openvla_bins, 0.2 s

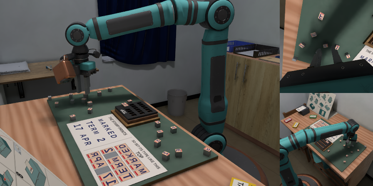R -229 -10 965, 1 93 36, 90 15 -41, 31. Camera 404, 0 -93 -36

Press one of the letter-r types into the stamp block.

128 132 130 128 129 129 73
